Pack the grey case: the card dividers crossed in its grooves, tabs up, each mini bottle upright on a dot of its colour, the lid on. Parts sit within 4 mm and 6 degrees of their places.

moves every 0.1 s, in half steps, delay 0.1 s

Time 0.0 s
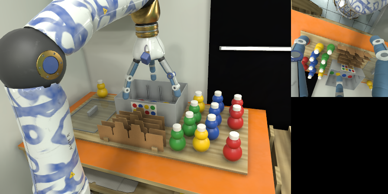C527 R499568397500600500418500558142t500418647i571541647m429541647e456522330

hold
R493514503501512503500t500506500i495497500m505497500
R484536511502532504500t500512500i490494500m510494500
R473562518504554509500t500511500i490494500m510494500
R462584524504572512500t500509499i491495499m509495499
R458594524504582516500t500506500i491495500m509495500
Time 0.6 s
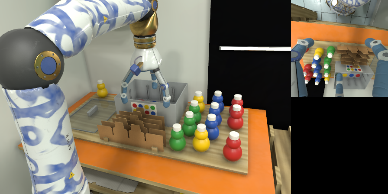C527 R495577400496600502438496578123t500430647i560535647m440535647e455522329

R457596525504584516500t500505500i490495500m510495500
R463582522502572515500t500506500i490494500m510494500
R471562517500554512500t500507500i490494500m510494500
R483538509499534509500t500508500i490494500m510494500
R493516503t500508500i490494500m510494500
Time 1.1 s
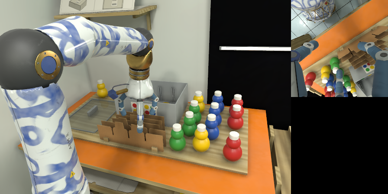C527 R486597405487599508492491599097t500439647i547527647m453527647e454522329

Rt500508500i490494500m510494500
R500498500t500508500i490494500m510494500
Rt500508500i489494500m511494500
Rt500511500i489494500m511494500
Rt500512500i489494500m511494500
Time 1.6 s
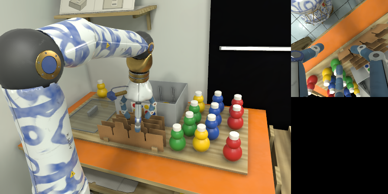C527 R485599406486599509499490600062t500453647i530518647m470518647e455522329

Rt500512500i489494500m511494500
Rt500512500i495497500m505497500
Rt500513500i495497500m505497500
R500494500t500513500e500494500
R500480500t500504498i492495497m508495497e500480500
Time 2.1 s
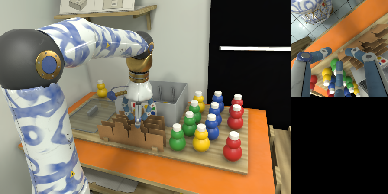C527 R485599406486599509499490600034t500471647i520512647m480512647e455522329

R500462500t500501500i499499500m501499500e500464500
R500450500t500503500i497498499m503498499e498456499
R500444500t500511497i490494495m510494495e499456497
R500452500t500502500i502501500m498501500e501458498
R500458500t500499501e500458500
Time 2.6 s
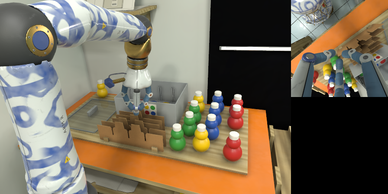C527 R485588406486599509499490600011t500483645i510506644m490506644e454514329

R500460500i507504503m493504503e500458500
R500460500e500458500
R500466500e500458500
R500480500e501468503
R500494500
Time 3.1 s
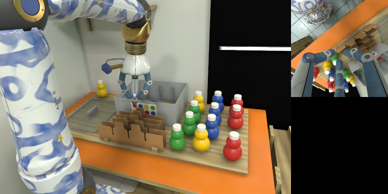C527 R485578406486599509499490600023t500480647i517510647m483510647e455503329

hold
hold
hold
hold
B504499504
B512495512
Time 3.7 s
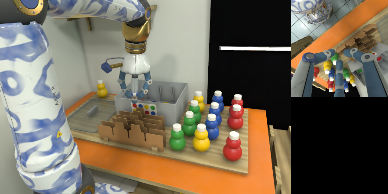C527 R485578406486599509499490600024t500480647i517510647m483510647e455501329

B522491522
B531487531
B537486537
B540485540
B540485540
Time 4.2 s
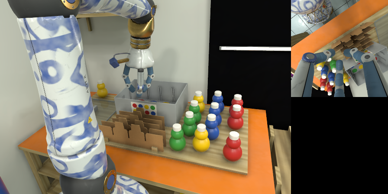C527 R488578416485599508490490599024t500480647i517510647m483510647e464501338

B536486537
B529488529
B520492520
hold
hold
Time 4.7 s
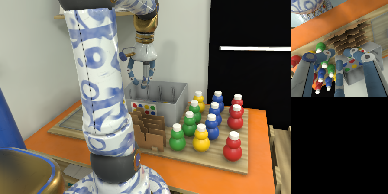C527 R490578431484599506479490597024t500480647i517510647m483510647e476501350

hold
hold
hold
hold
hold
